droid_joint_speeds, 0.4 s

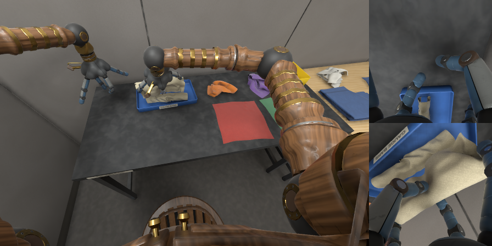R joints 26 87 -90 108 54 -86 71, 756 13 136, 55 1 -84, 82 21 54, 27, tips 0 -19 179, 116 -1 176, -1 27 181, -118 0 176. L joints 40 106 -111 78 -70 73 76, 805 312 105, 0 0 -100, 72 69 0, 36, tips 0 28 179, 146 0 158, 0 -28 179, -144 0 159. Torso joints 265. Base. Head -10 54. Camera 111 -11 650, 57 -10 -81, -17 -99 0

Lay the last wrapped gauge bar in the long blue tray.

[0.07, -0.05, -0.13, -0.03, -0.48, 0.19, 0.04, 0.94, 0.000, 0.000, 0.000, 0.000, 0.000, 0.000, 0.000, 0.000, 0.000, 0.000, 0.000, 0.000, 0.00, 0.00, 0.00, 0.00, 0.00, 0.00, 0.00, 0.82, 0.000, 0.000, 0.000, 0.000, 0.000, 0.000, 0.000, 0.000, 0.000, 0.000, 0.000, 0.000, 0.001, 0.000, 0.000, 0.000, 0.00, 0.00]
